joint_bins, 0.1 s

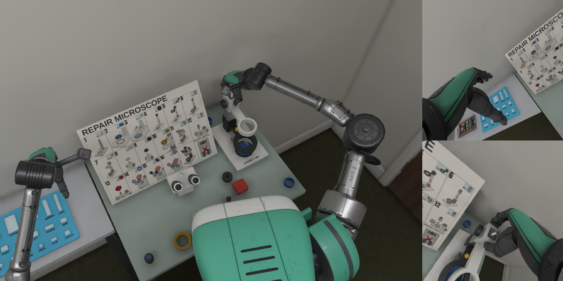R joints 136 53 -123 87 91 -55 33, 646 -298 206, -1 1 -100, 100 1 -1, 38, tips 16 21 124, 23 74 125, 6 74 125, -11 43 56, -22 41 51. L joints 103 62 -53 101 75 -98 33, 540 296 341, 0 0 -100, -100 0 0, 96, tips 15 12 123, 21 -106 124, 4 -106 125, -13 -107 122, -28 -104 102. Torso joints 179. Base. Camera -44 184 1229, 47 -27 -84, -48 -88 2

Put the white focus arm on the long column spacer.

128 128 128 128 128 128 128 65 127 117 131 129 134 129 128 134 130 128 128 128 128 128 128 128 128 128 128 128 128 128 255 128 128 128 128 128 128 128 128 128 128 128 128 128 128 128 128 128 128 128
